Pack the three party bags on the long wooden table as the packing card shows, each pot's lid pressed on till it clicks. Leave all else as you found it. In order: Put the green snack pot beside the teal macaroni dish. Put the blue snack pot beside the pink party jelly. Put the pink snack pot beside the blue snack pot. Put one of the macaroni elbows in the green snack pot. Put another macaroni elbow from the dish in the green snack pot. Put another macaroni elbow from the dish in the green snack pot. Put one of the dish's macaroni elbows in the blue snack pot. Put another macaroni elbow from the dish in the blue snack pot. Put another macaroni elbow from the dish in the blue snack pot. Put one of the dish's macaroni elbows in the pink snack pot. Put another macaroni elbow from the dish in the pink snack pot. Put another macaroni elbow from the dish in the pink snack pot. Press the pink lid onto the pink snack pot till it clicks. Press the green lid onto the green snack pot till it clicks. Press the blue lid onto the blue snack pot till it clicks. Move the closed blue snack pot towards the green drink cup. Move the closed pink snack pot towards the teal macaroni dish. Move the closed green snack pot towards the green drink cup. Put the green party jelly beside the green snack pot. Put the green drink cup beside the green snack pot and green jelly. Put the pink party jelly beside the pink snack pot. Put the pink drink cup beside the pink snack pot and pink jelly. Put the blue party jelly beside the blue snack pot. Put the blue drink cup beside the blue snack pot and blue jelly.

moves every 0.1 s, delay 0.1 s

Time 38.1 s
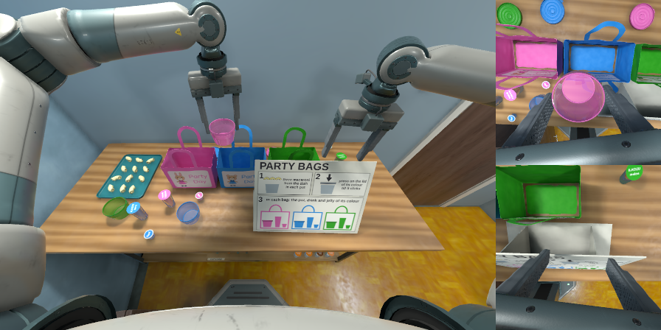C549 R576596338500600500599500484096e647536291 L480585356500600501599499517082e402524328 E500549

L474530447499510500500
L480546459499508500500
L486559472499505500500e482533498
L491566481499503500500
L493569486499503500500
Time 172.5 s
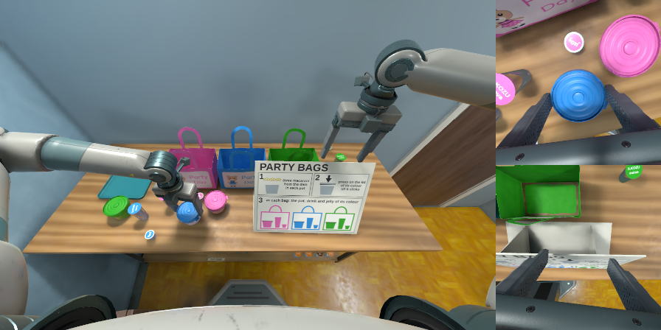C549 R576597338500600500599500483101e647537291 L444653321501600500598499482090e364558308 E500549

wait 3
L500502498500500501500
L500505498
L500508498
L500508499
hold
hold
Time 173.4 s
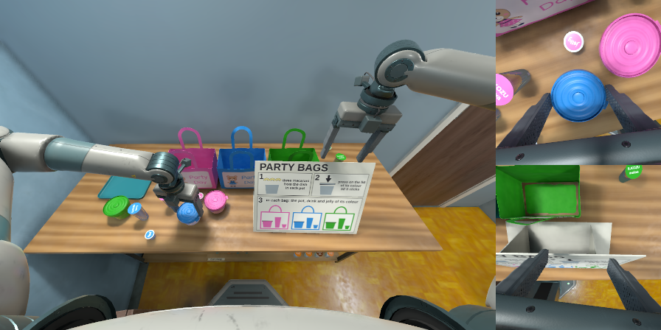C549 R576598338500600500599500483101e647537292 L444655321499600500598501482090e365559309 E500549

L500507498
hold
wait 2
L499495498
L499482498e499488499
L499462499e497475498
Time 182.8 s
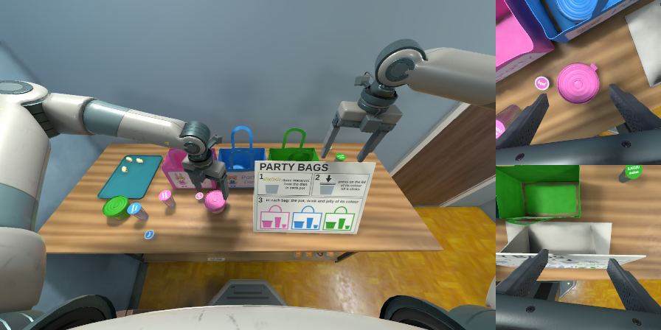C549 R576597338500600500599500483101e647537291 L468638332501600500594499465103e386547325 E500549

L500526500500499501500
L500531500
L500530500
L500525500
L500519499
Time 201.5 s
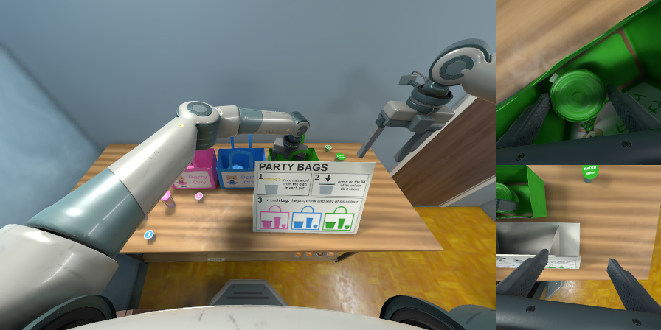C549 R606597337500600500599500483101e658542272 L544654369500600500591500458098e469564335 E500549

hold
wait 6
L498498498
hold
L498498499
hold
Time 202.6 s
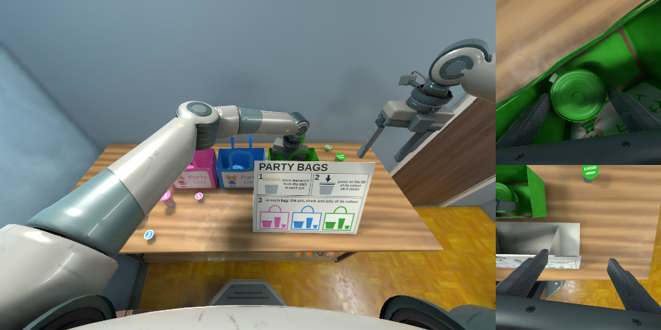C549 R606597337500600500599500483101e658542272 L544655369500600500591500458098e469564335 E500549

hold
L499487499
L499473498
L499453499
L498440499
L498432499
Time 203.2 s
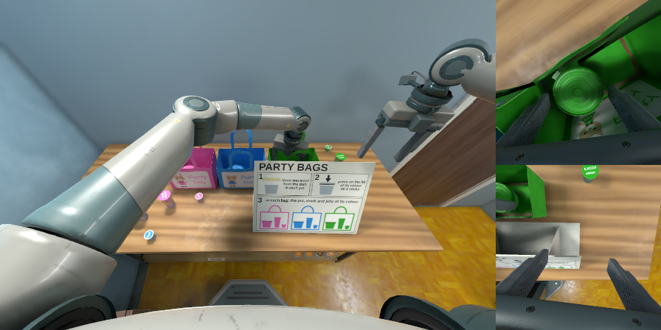C549 R606597337500600500599500483101e658542271 L544647369500600500591500458098e468559335 E500549

L498429499
L499428499e499458497
L499428498e502459496
L499428498e504459494
L499430498
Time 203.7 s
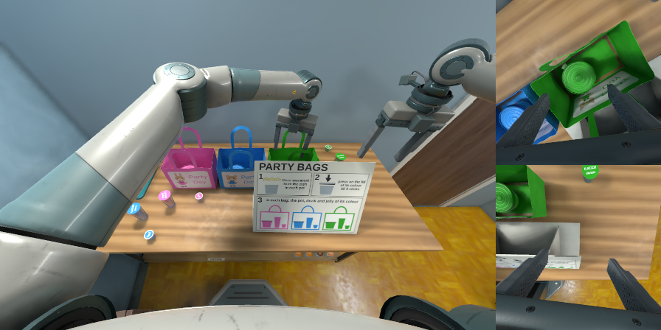C549 R606597337500600500599500483101e658542272 L544615369500600500591500458098e465538335 E500549

L499440499
L499454498
L499472498
hold
hold
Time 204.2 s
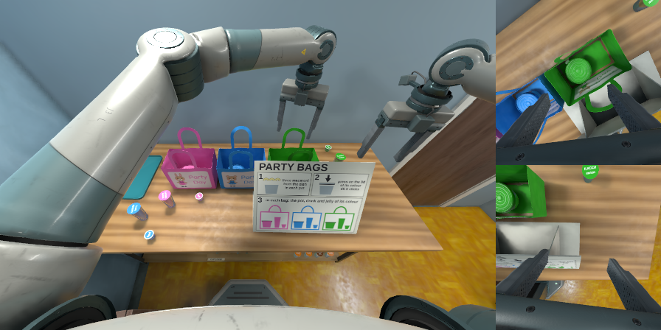C549 R606597337500600500599500483101e658542272 L544596369500600500591500457098e466529334 E500549

hold
hold
B504499500
B513497501
B524495502
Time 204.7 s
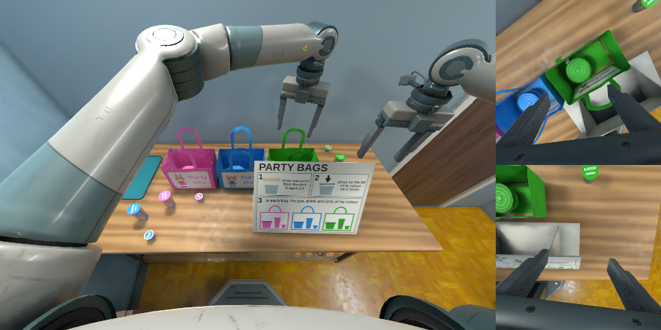C549 R606597338500600500599500484101e658542272 L544594369500600500591500458098e466528334 E500549

B531494502
L499502504 B529494502
B519496501
hold
hold
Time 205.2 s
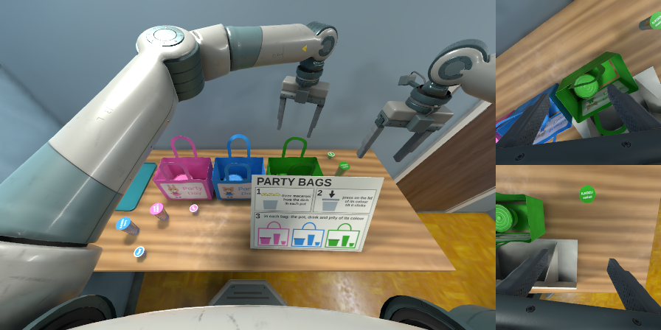C550 R606598336500600499599500483101e657542268 L544596368499600499591500458098e466528330 E500549

hold
hold
hold
hold
hold
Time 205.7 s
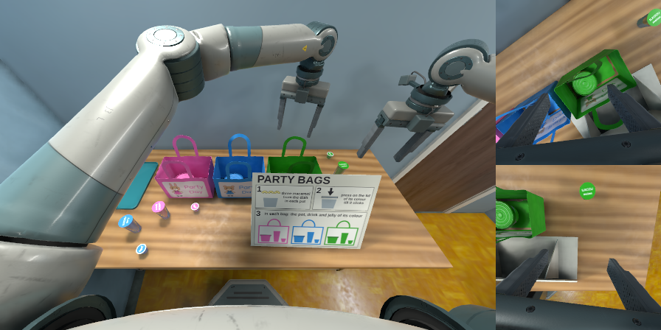C549 R606597338500600500599500483101e658542272 L544595369500600500591500458098e467528333 E500549

hold
hold
hold
hold
hold
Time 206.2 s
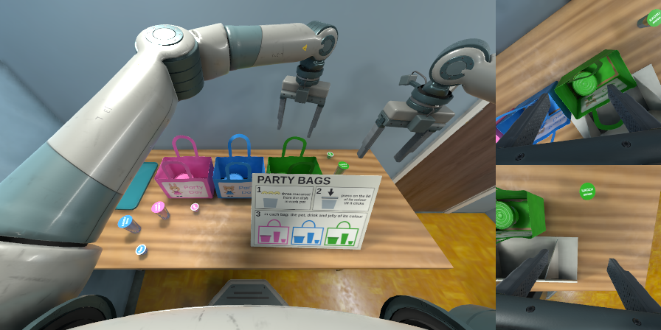C549 R606597337500600500599500483101e658542272 L544594369500600500591500458098e466528334 E500549

R500506509 L488499496500499500500
R501514519500499500500 L475499492500497500500
R502525533500498500500 L458499488500494500500
R503534544501497500460 L445500485500492500500
R504540551501496499460 L438501483500491500500
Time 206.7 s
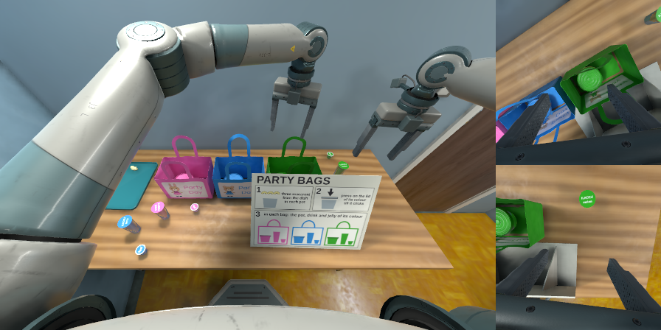C549 R607604347500600499599500485101e655544278 L533595366499600501593501463098e453526336 E500549

R505542554501496499460 L434501481499491500500
R505542555501496499500e477512539 L434500481499491500500e434495497
R506542555501496500500e474513539 L434500480499491500500e435496494
R506542555502496500460 L434500480499491500500e436495490
R506543555502496499484 L433500480499491500500
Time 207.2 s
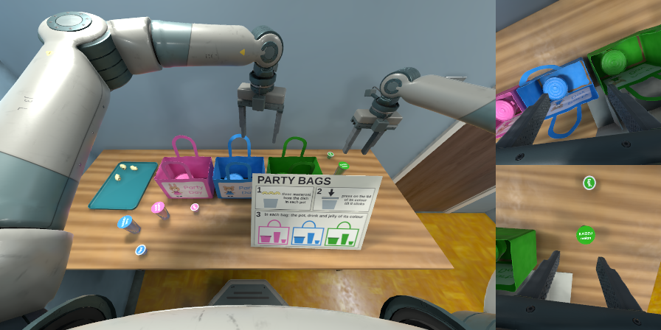C549 R610621367499600498600500491061e649548290 L509595360500600501596500474098e430524335 E500549

R505543555502496499500 L433501481499491500500
R505542555502496499500 L433501481499491500500
R505542555502496499500 L433501481499491500500
R505540553502497499500 L433500481499491501500e441502475
R504534545501497499500 L434500481499491501500e443502472
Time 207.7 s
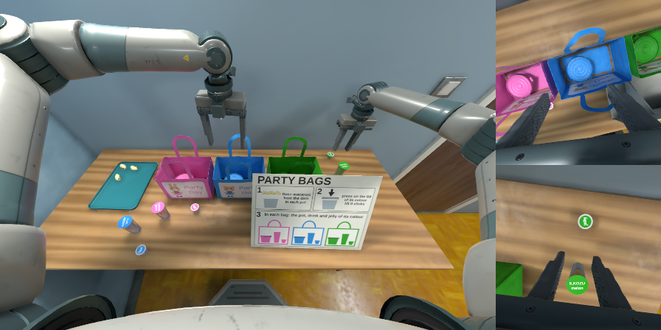C549 R613639391500600499600500497047e635557307 L482596353501600501599500486098e403524328 E500549

R503526535 L434500481499491500500e444503469
R502515521 L434501480499491500500
R501506509502499499500 L434501480499491500500
R500500502 L434501480500491501500
L435500481500491501500e451510458
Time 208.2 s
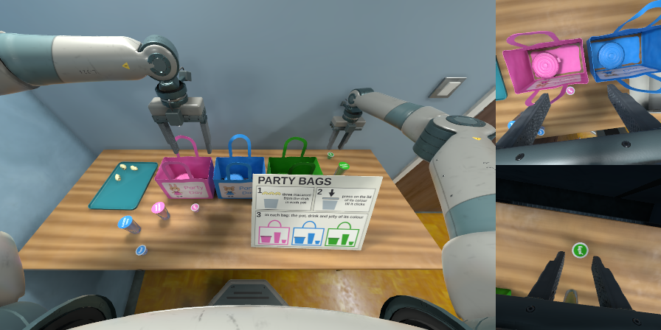C549 R614648402500600499600500499047e620564318 L454597346501600500600499500098e378525314 E500549

L435500481500491501500e454510456
L438501483499491500500e457511455
L447501485499493500500
L459501488499494501500
L476500492
